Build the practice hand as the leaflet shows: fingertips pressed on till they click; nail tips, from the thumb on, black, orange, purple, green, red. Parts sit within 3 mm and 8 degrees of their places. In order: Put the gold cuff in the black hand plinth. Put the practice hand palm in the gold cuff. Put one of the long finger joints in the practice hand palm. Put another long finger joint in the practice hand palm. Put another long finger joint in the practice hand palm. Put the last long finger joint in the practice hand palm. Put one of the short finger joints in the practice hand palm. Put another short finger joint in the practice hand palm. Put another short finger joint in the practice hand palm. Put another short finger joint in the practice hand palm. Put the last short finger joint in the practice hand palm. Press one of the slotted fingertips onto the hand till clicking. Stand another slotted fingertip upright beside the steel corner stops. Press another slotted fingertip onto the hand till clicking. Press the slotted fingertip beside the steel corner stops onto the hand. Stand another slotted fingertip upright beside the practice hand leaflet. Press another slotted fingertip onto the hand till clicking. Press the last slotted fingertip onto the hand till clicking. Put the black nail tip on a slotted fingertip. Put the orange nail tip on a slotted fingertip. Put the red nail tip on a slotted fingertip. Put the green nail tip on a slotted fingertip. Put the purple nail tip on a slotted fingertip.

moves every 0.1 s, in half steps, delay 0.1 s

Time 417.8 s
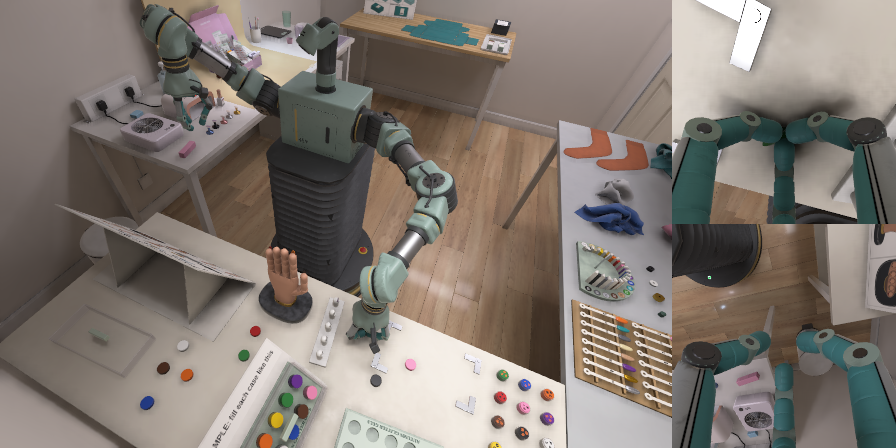C547 R406631464500600500408500460028t500478647i519511647m481511646e378589527 L532711347499600499414499449005t500510633i509495633m491495633e571635404

hold
Lt500498499i497502498m503502498
L500496503
L500494503m503501499
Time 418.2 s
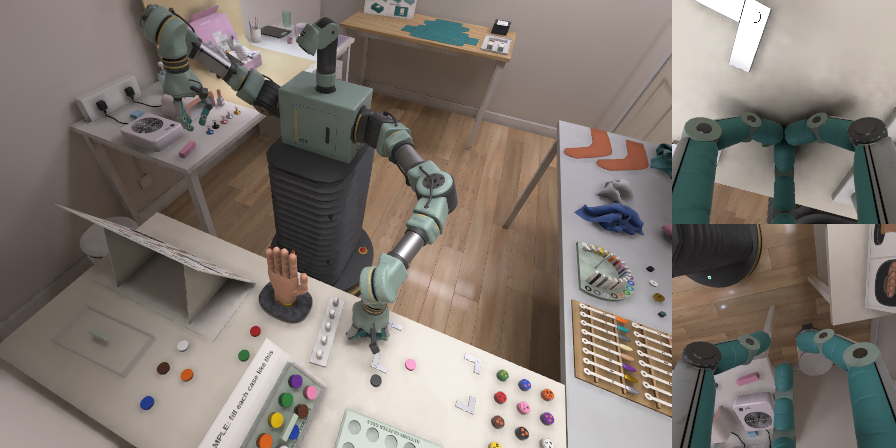C547 R406631464500600500408500460028t500478647i519511647m481511646e378589526 L532712347499600500414499450003t500510631i509495632m491496632e571635404

L502490501t500500501
L502484501
L502478501
L500476503t500499500
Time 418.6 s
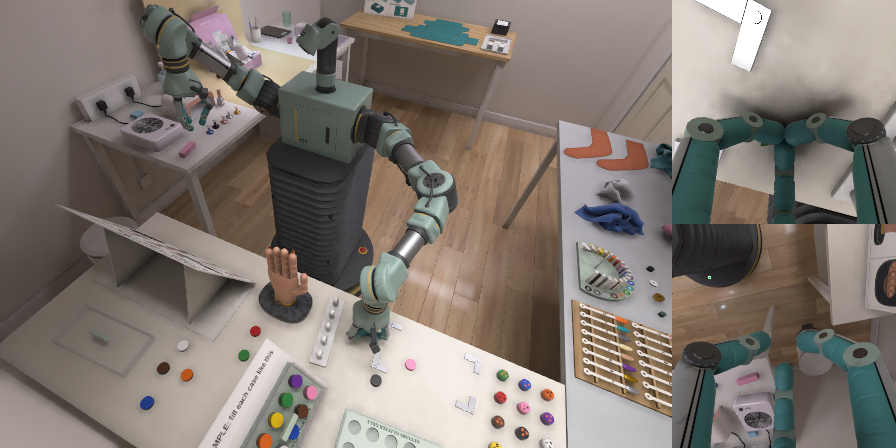C547 R406631464500600500408500460028t500478647i519511647m481511646e378589527 L532710346499600500414499450002t500509632i508496632m492496632e571635404

L500472503
L500470503m502501499
L500472503
hold
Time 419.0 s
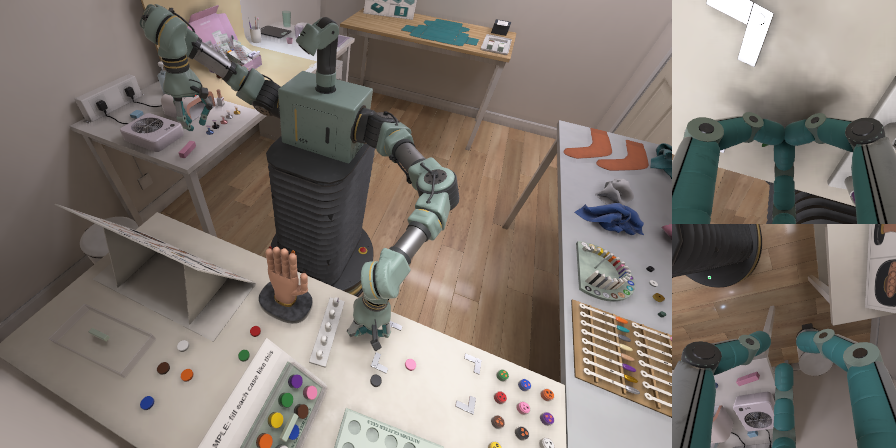C547 R406631464500600500408500460028t500478647i519511647m481511646e378589527 L532706347499600499414499449001t500509632i508496632m493496631e572633404

Li498500499
hold
hold
Li498501499
